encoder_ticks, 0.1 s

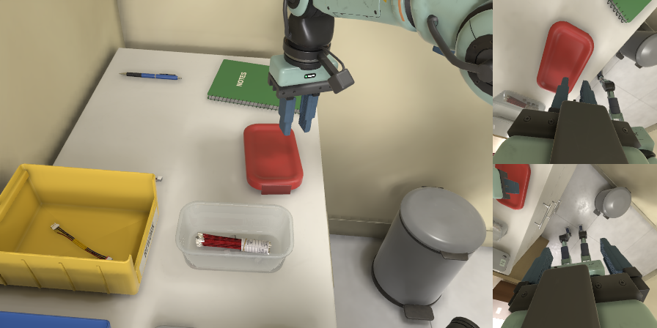R joints -44 16 -16 87 -18 81 31, 341 -61 257, 0 0 -100, 0 -100 0, 94. L joints -19 46 -10 62 -16 72 -8, 487 105 84, -4 3 -100, -41 -91 -1, 25. Torso joints 284. Camera 144 543 532, 51 -49 -71, -66 -75 4
1545,2227,1868,3034,1849,2968,2396,94,1832,2567,1936,2752,1864,2867,1959,25,284

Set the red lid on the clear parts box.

1545,2227,1868,3033,1849,2968,2396,94,1842,2576,1955,2769,1847,2846,1879,25,284
